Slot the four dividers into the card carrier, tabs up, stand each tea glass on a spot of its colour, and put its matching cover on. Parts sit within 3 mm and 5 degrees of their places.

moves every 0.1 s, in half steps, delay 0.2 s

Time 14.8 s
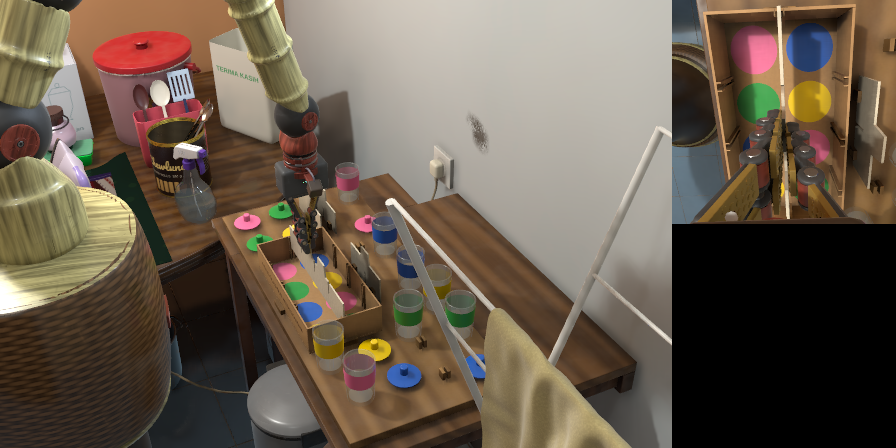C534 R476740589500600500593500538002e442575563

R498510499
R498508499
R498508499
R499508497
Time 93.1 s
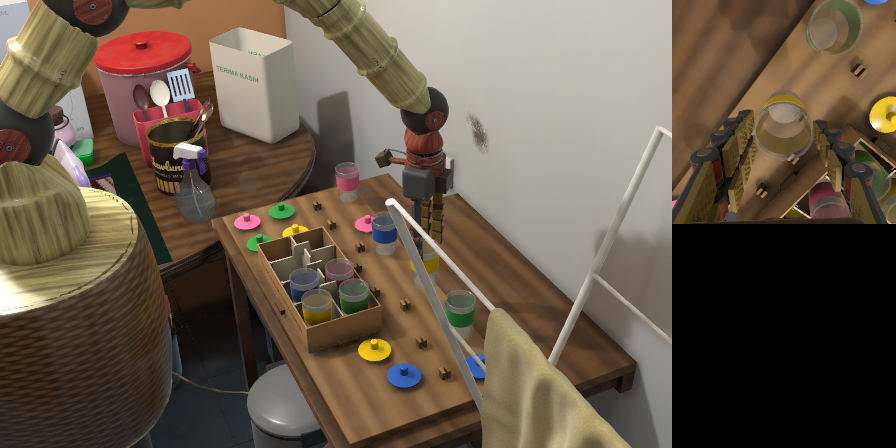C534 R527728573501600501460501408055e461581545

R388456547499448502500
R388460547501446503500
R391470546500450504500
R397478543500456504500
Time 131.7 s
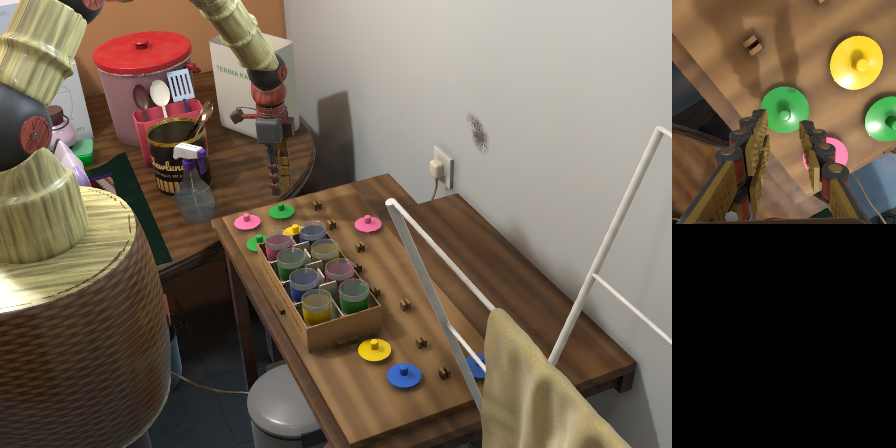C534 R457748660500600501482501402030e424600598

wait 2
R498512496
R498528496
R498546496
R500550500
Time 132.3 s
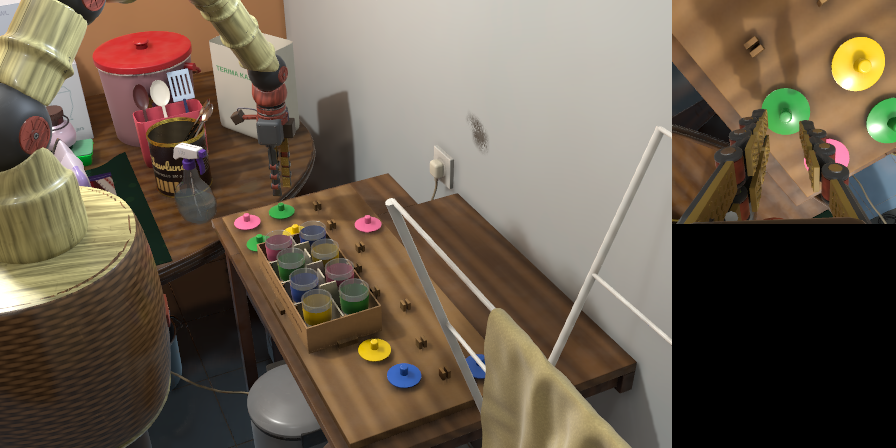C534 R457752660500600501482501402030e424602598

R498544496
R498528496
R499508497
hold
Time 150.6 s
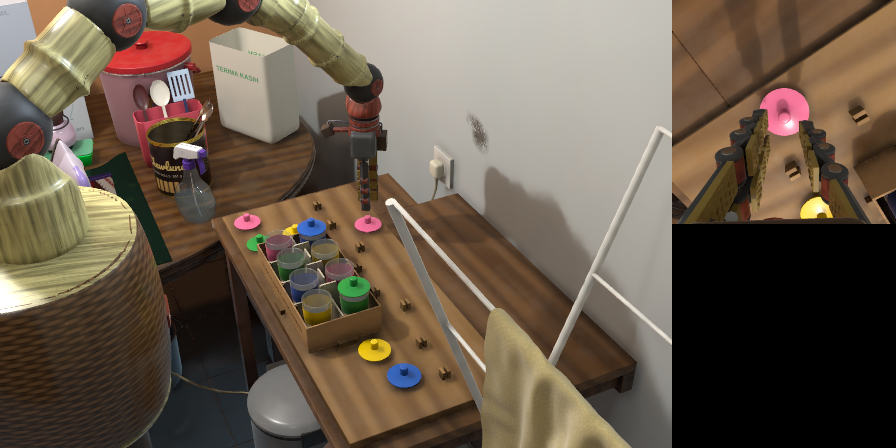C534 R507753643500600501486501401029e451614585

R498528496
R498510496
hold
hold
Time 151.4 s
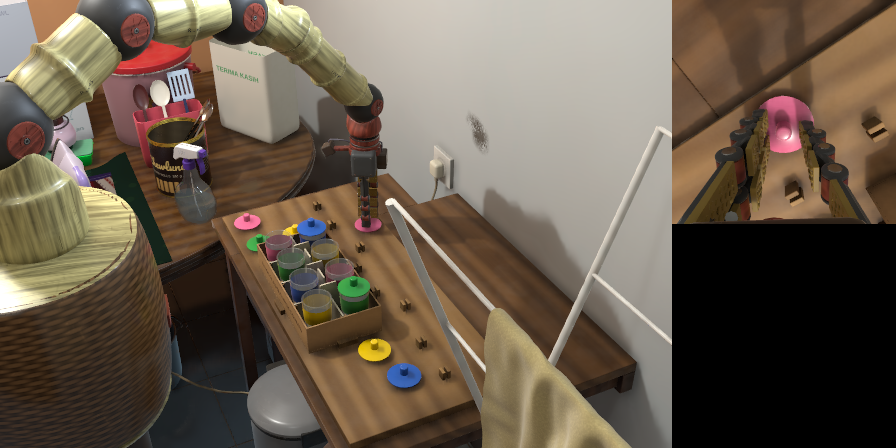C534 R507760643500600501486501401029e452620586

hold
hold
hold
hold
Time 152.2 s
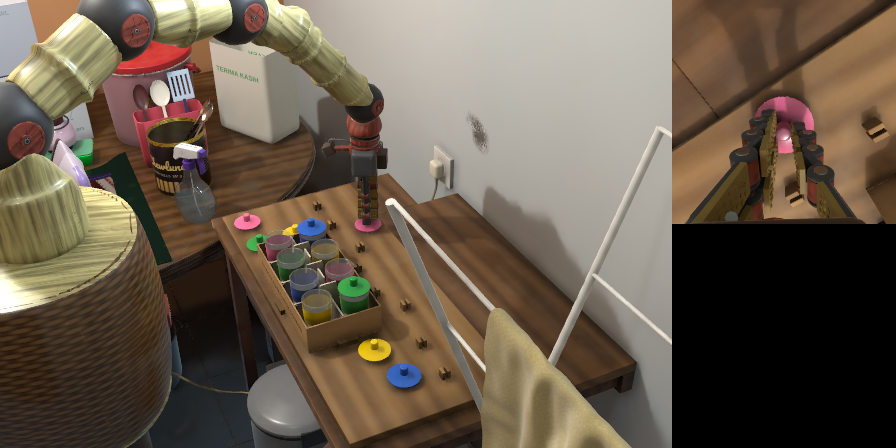C534 R507760643500600501486501401013e451620586

hold
hold
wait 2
R498478496
R498458492
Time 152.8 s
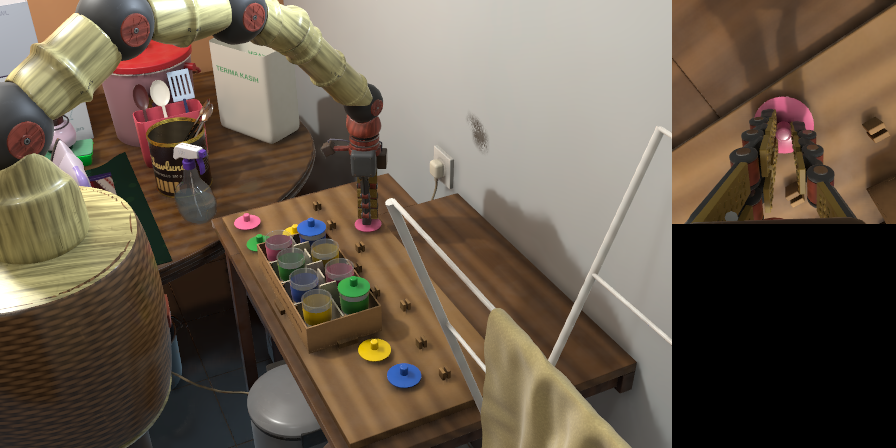C534 R507760643500600501486501401013e451620586

R495428476
R487414454
R481408425
R474416397
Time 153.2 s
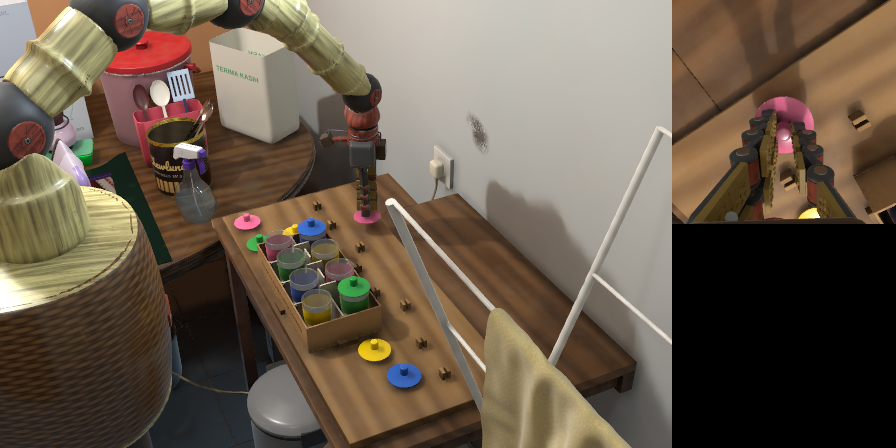C534 R506749638501600502485502401013e450607583

R470430379499502502500
R470442372
R467454368
R468464367
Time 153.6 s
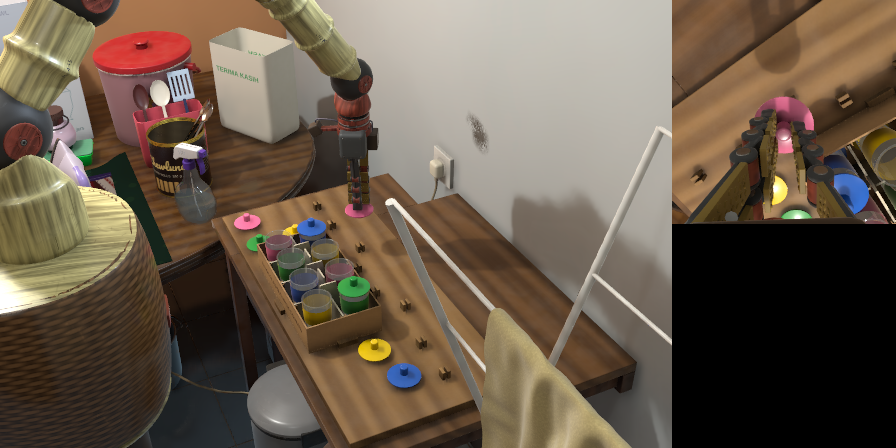C534 R501735616501600502485503401013e447586570

R466474366
R468482371497502501500
R471492386
R477502408
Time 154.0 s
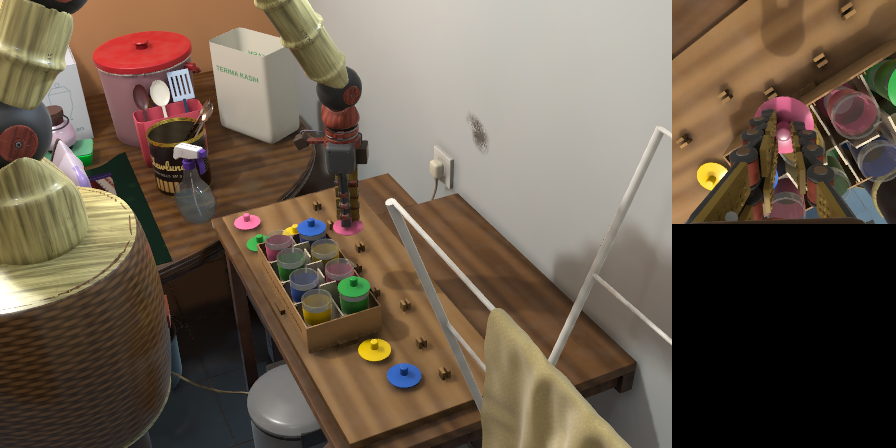C534 R495730590501600502484502401013e445573556

R483512437
R491516463
R496510484
hold
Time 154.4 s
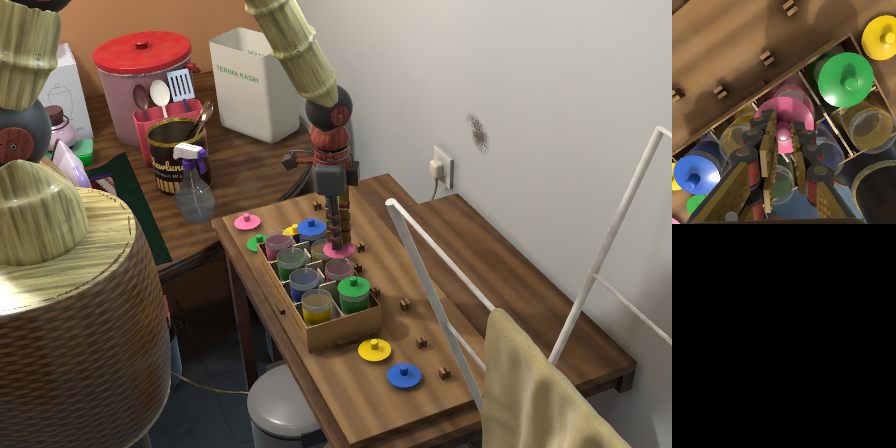C534 R491732576501600501484501401013e446571550

R499496497500500500500
R498496496
hold
R499502497
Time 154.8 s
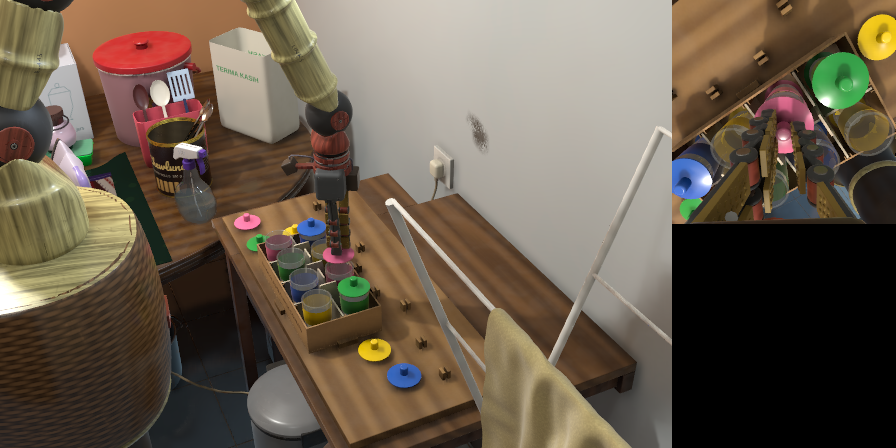C534 R491732576500600501484501401013e446572550

R499514497
R498524496
R499528497
R498524496
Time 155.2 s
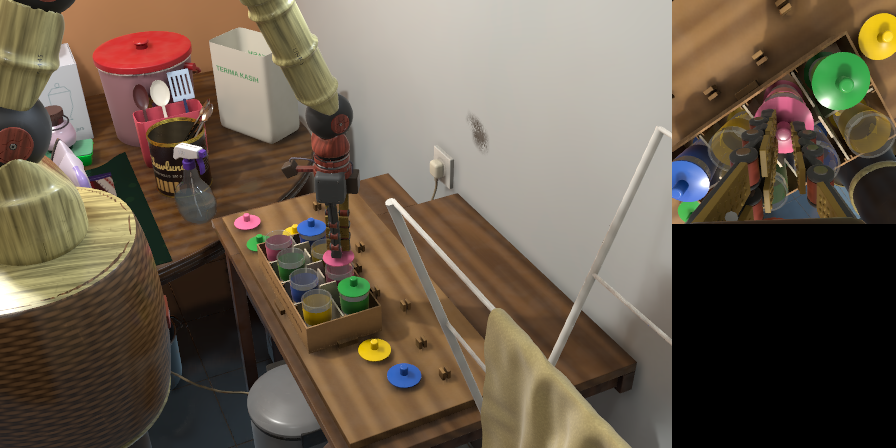C534 R491735575500600501484501401013e447574550

R498516496
R498506496500500500510
hold
hold
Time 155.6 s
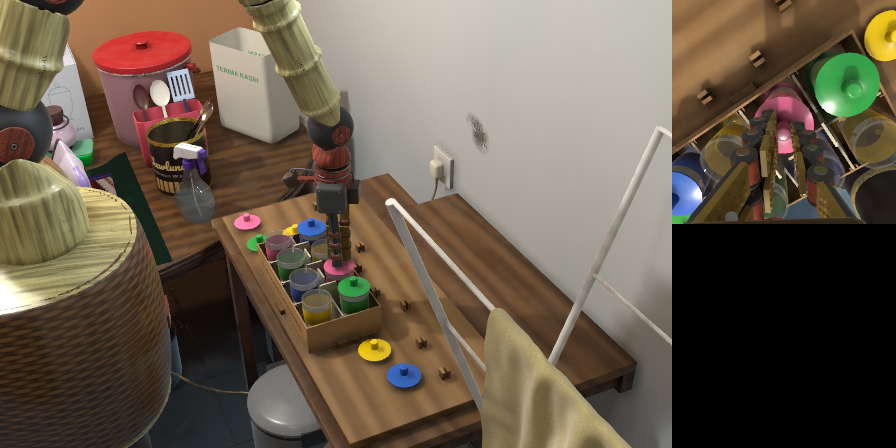C534 R491739575500600501484501401013e449577551

hold
hold
hold
hold
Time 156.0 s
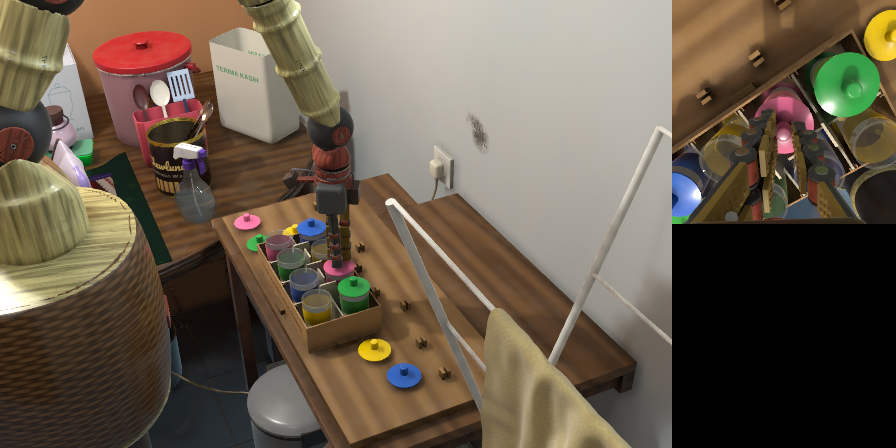C534 R491740575500600501484501401020e449577551

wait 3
R499480497
R500462496501500498506
R506444485
R512442468500500500500
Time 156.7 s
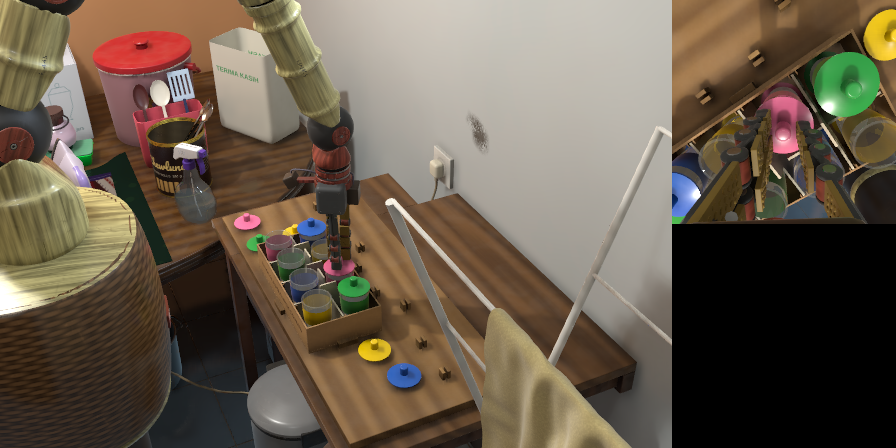C534 R492737575501600501484501401023e448575550

R530456436
R543480409
R555504388499502502500
R558518383
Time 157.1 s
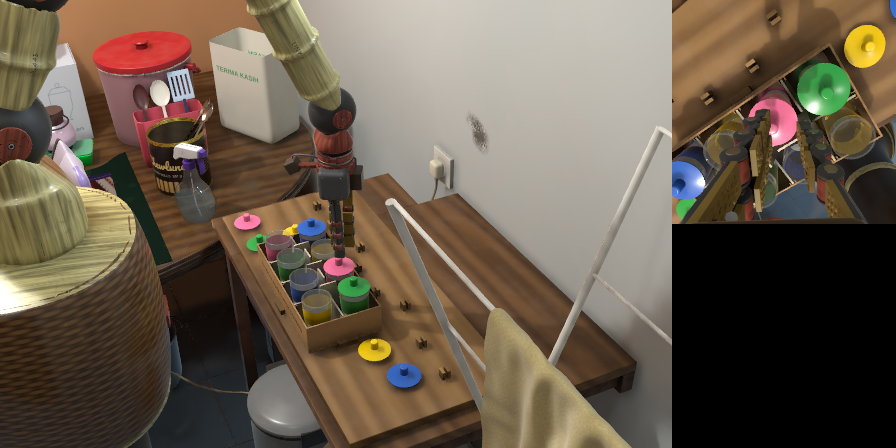C534 R495728567501600501484501401029e448569542

R557530380
R555536384
R552542389498502499500
R548548396
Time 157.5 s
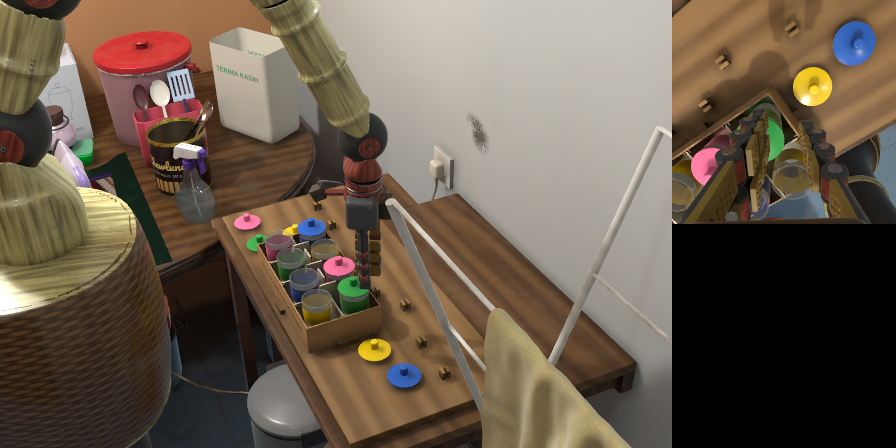C534 R508733543500600501483501401029e457574528

R540550414
R532546433
R519536458
R508526477
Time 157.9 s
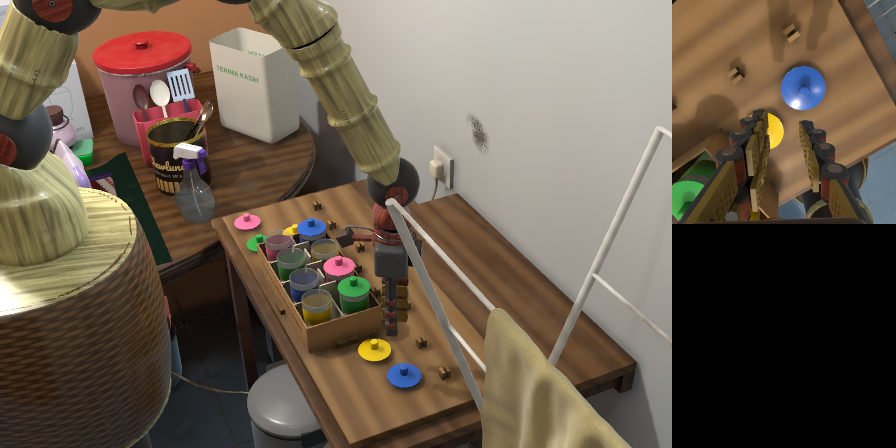C534 R518744523499600501482501402029e465584518

R501512494
R498502499
hold
hold
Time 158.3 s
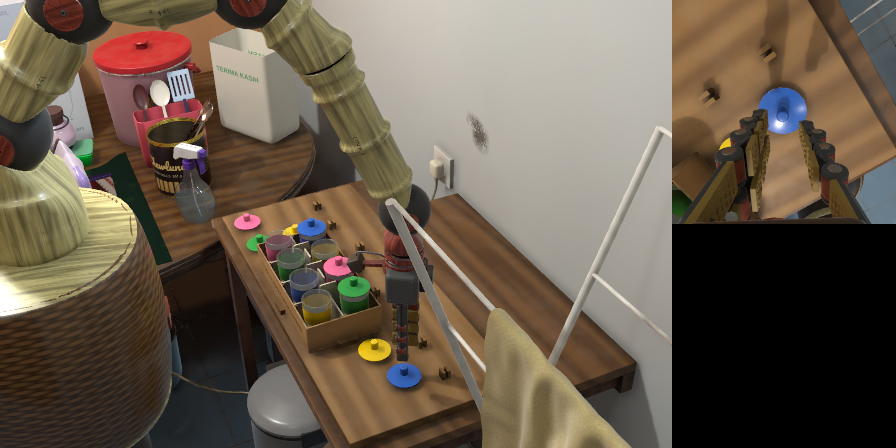C534 R519748520500600501482501402029e467587516

hold
hold
R499498502
hold
hold
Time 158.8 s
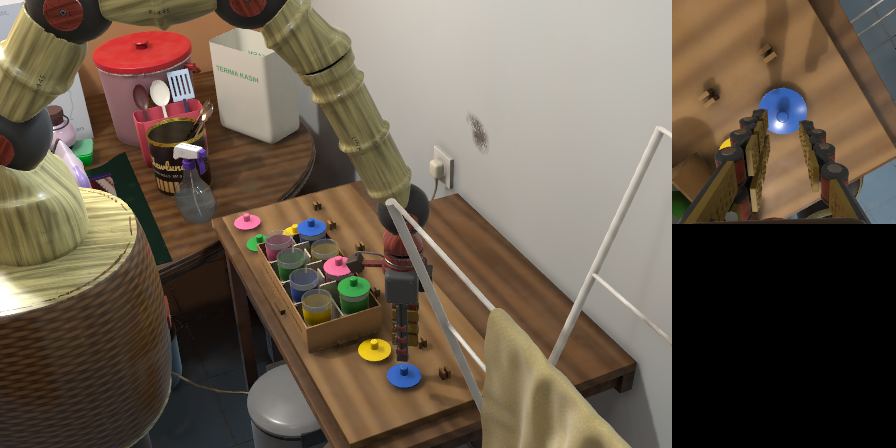C534 R519748520500600500482500402029e467588516

hold
R497512501
R497530501
R496548500
R500550500
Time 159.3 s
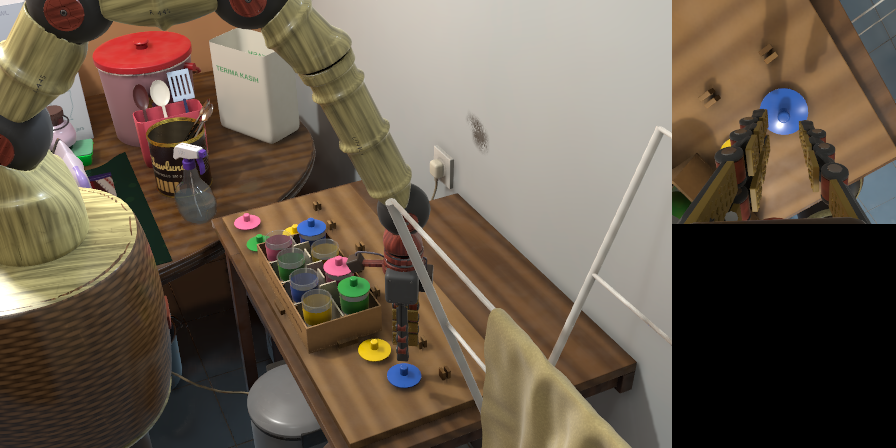C534 R519750520500600500482500402029e468590517

R498542499
R498528499
hold
R496502500
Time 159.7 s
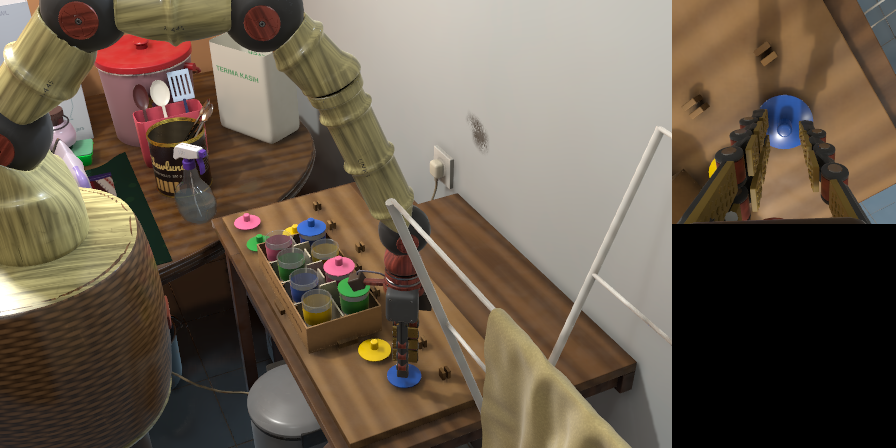C534 R520760520500600500482500402029e471598517

hold
R498498499500500500480
hold
hold
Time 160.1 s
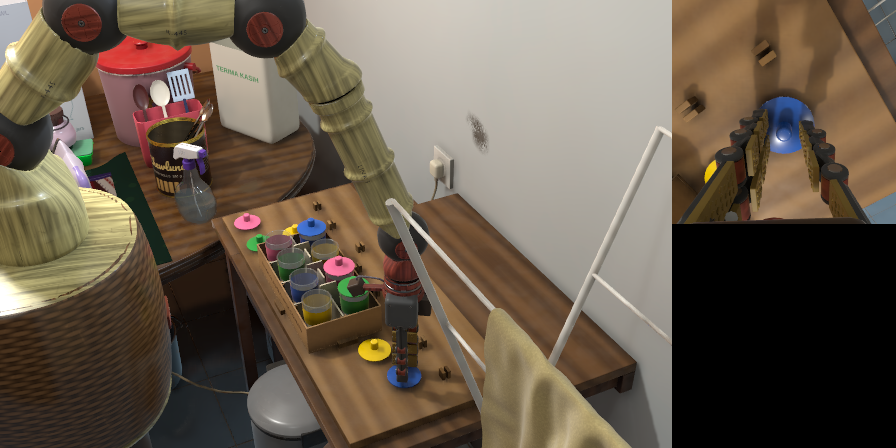C534 R519761520500600500482500402029e471598517

hold
hold
hold
hold
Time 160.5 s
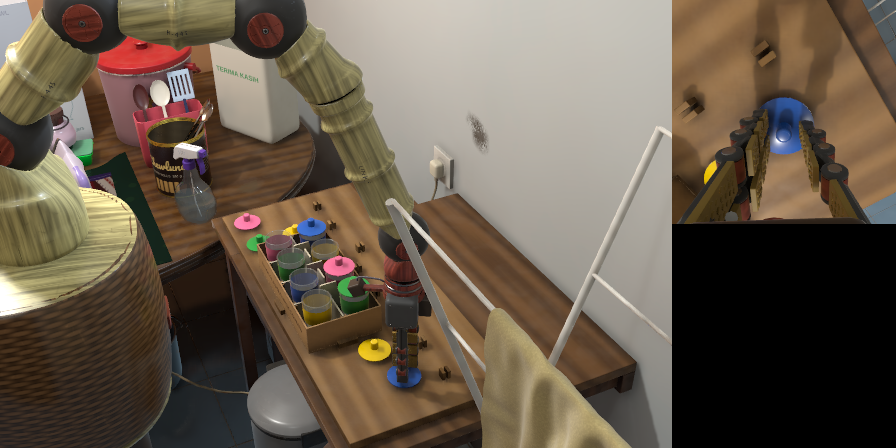C534 R519761520500600500482500402021e471598517

hold
hold
R497496501500500500495
hold
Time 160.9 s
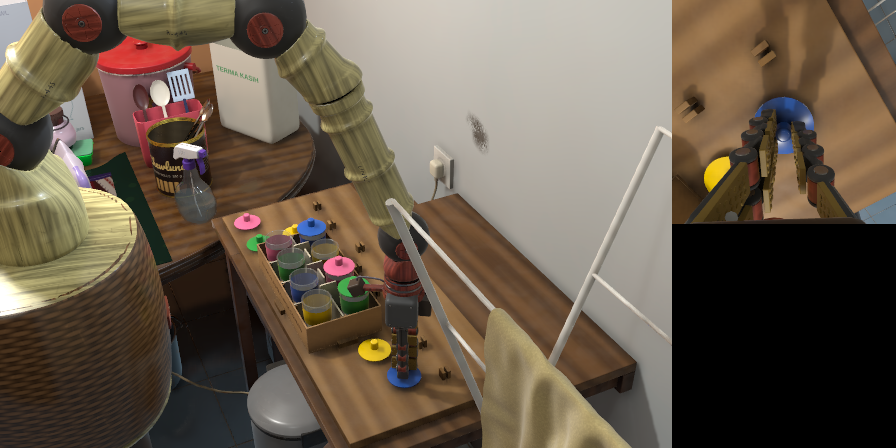C534 R519761520500600500482500402013e471598517

hold
hold
hold
hold
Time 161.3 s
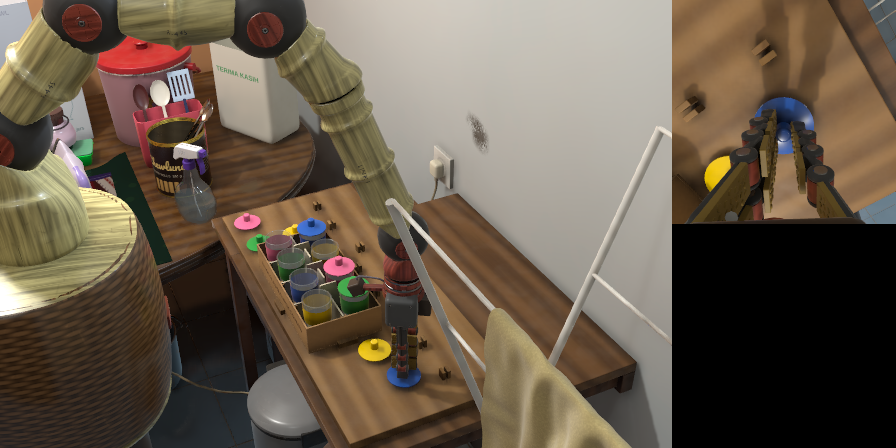C534 R519761520500600500482500402013e471598517

R498480499
R496458502
R485432514
R469416530
R449408554500500500500
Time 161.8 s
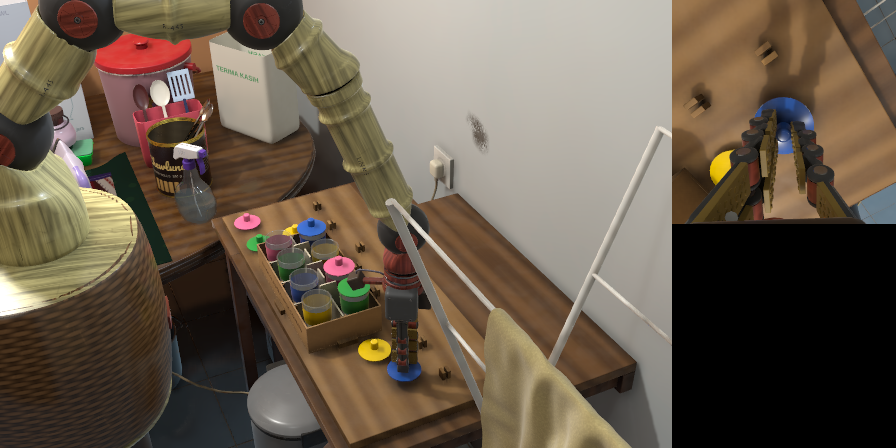C534 R517752522500600500482500402013e469592517

R430412573
R416426586
R412436593
R410450596
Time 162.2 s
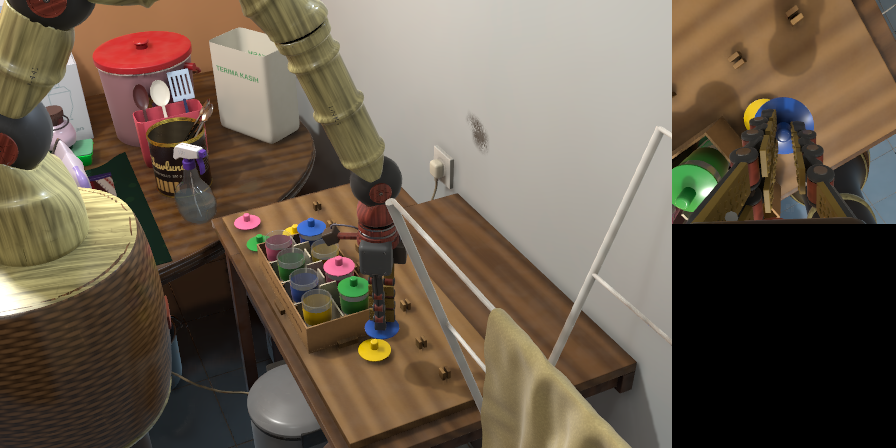C534 R504736537501600500482500402013e457575526

R408460597
R408472597
R410482593
R422496580
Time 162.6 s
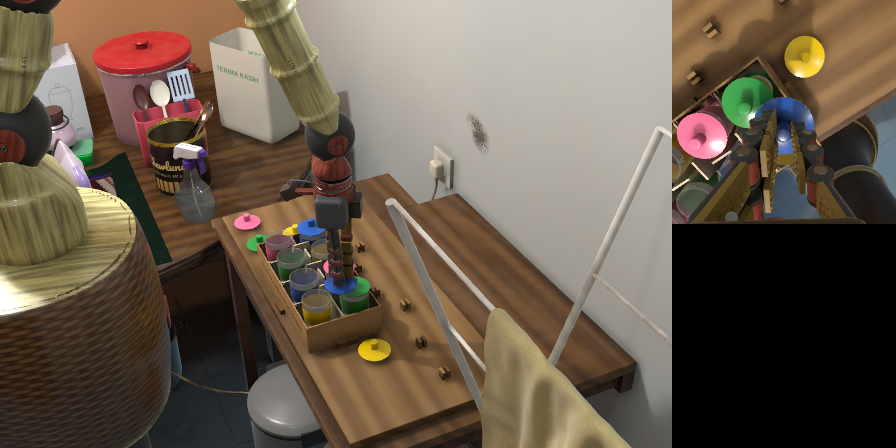C534 R486728557501600500482500402013e444565537

R436510563
R458520541
R476524521
R492514507
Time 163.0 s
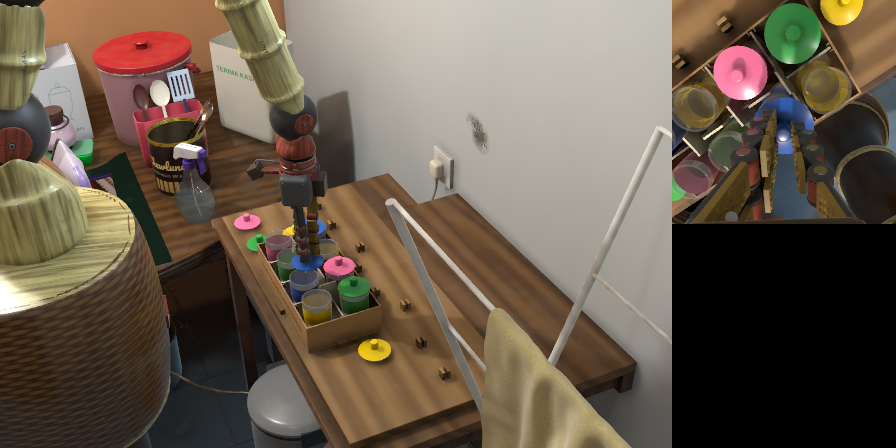C534 R475731569501600500482500402013e439565547

R496504500
hold
hold
hold
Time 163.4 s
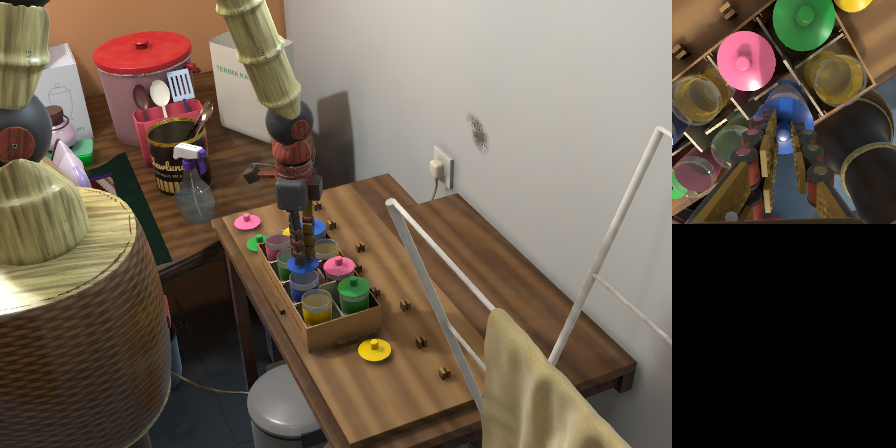C534 R474733569500600501482501402013e439567548

R499510497
R500522496
R499528495
R499526497
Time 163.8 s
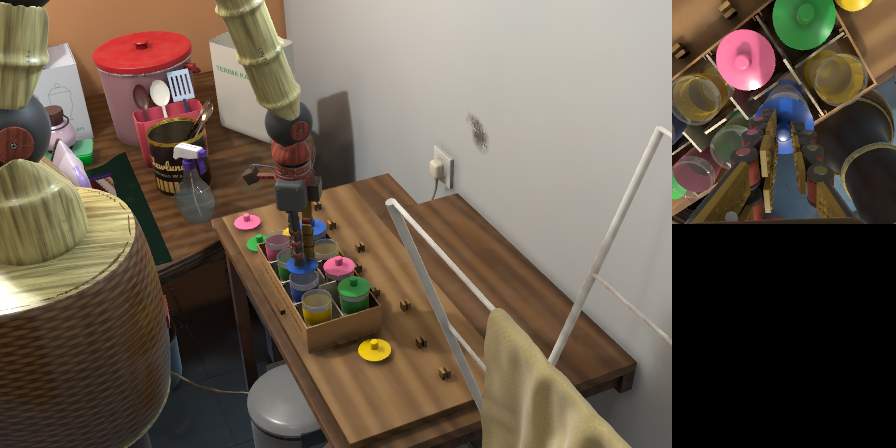C534 R474736569500600500482500402013e441569549

R499518497
R498512496500500500510
hold
hold
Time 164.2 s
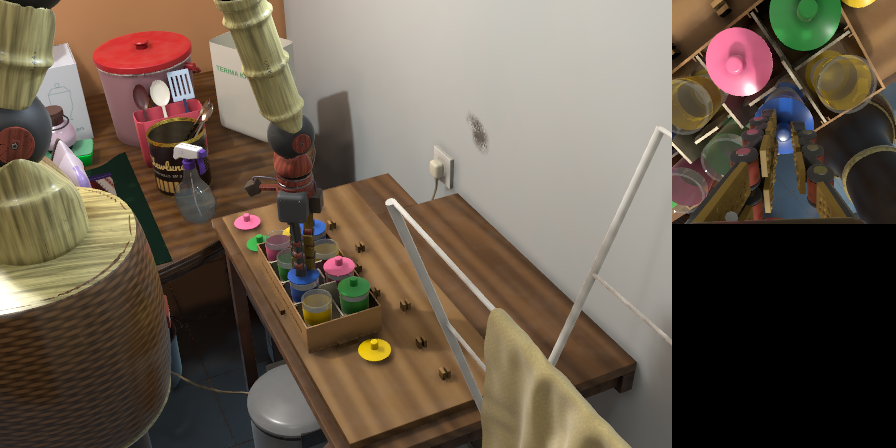C534 R474740569500600500482500402013e443572550

R498498499
hold
hold
hold
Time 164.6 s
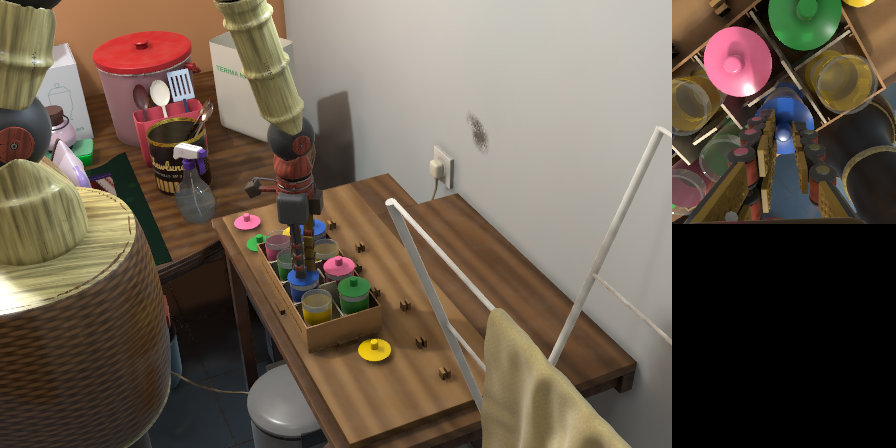C534 R474740569500600500482500402023e443573550

hold
hold
hold
R499496495
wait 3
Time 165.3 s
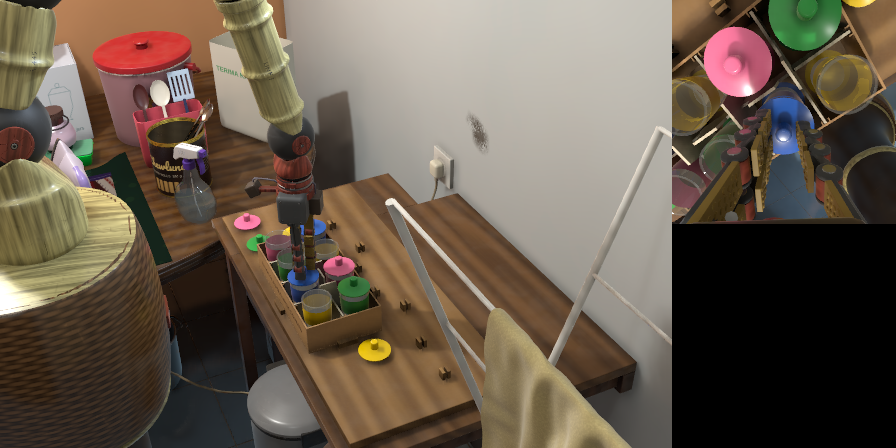C534 R474740569500600500482500402023e443572550

R499480497
R500460496500500500506
R510440487
R520436472500498500500
R549450450500494500500
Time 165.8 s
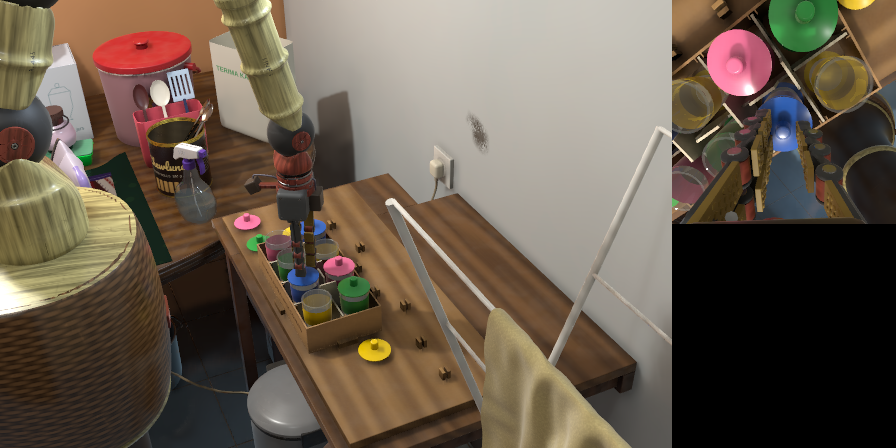C534 R474735568500600500482500402023e440567547

R574474427500490500500
R589506413499488502500
R596528409500488500500
R589548413498488499500
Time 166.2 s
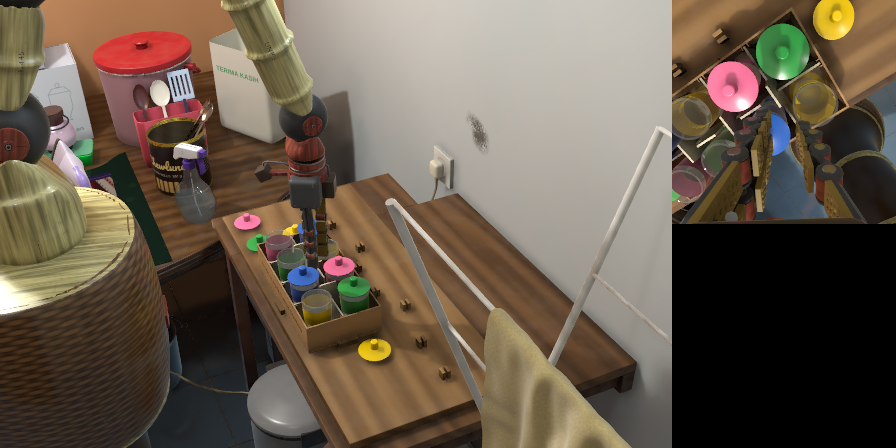C534 R485727557500600501487501401025e445565537

R577558422499490497500
R554566441499492497500
R535564460
R515554481
